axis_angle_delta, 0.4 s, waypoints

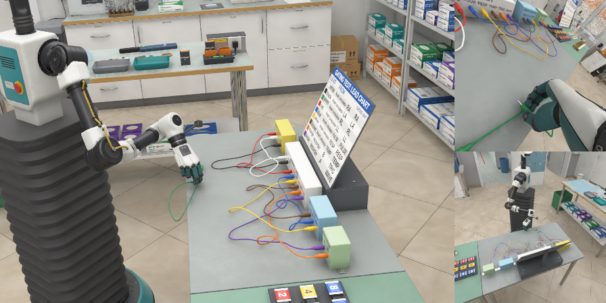R 242 -482 27, 8 -3 -100, -42 -91 0, 6, tips 18 40 123, 23 64 124, 7 59 125, -9 40 59, -21 39 53. Base. Camera -1015 -1640 969, 70 56 -44, 60 -80 -6

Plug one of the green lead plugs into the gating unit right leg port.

position: -0.6 -4.5 5.0; rotation: 0.13 0.24 -0.96 9.3; gripper: 0.0; thumb: 0.0 1.6 -0.7; index: -0.1 -0.5 -0.2; middle: -0.1 -1.2 -0.5; ring: -0.1 0.2 -0.2; little: 0.0 0.1 -0.2
base: 0.0 0.0 0.0
